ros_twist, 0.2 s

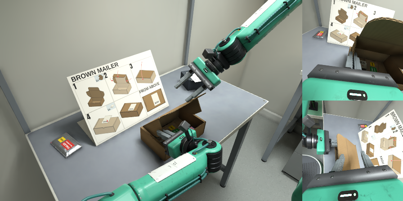R 548 3 247, 34 65 -68, 91 -4 42, 54. L 542 110 118, 96 1 -28, 2 -100 3, 2. Base. Camera 164 476 646, 62 -52 -59, -64 -76 0

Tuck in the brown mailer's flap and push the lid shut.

right_twist: {linear: {x: -0.044, y: 0.020, z: -0.106}, angular: {x: 0.00, y: 0.00, z: 0.00}}
right_gripper: {position: 0.054}
left_twist: {linear: {x: 0.000, y: -0.002, z: 0.000}, angular: {x: 0.00, y: 0.00, z: 0.00}}
left_gripper: {position: 0.003}
cmd_vel: {linear: {x: 0.000, y: 0.000}, angular: {z: 0.00}}
